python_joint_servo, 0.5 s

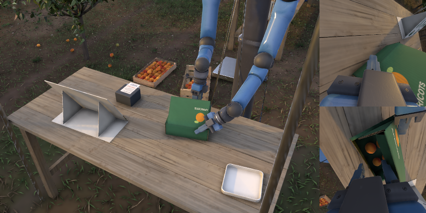R joints -24 14 90 -4 -92 -73, 530 -28 142, 21 2 -98, 97 11 21, 53. L joints -2 26 47 52 -51 -37, 657 60 76, 43 -63 -64, -36 -78 52, 0. Torso joints 798. Base. Camera 1661 603 1120, -62 -49 -61, -60 80 -3
right.servo_j([-0.425, 0.249, 1.566, -0.067, -1.609, -1.269])
right.gripper.move(0.053)
left.servo_j([-0.031, 0.445, 0.821, 0.911, -0.898, -0.651])
left.gripper.move(0.000)
torso.move(0.798)
base.move(0.000, 0.000, 0.000)

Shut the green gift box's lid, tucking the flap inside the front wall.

right.servo_j([-0.427, 0.113, 1.882, -0.031, -1.617, -1.490])
right.gripper.move(0.054)
left.servo_j([-0.059, 0.382, 0.901, 0.848, -0.772, -0.492])
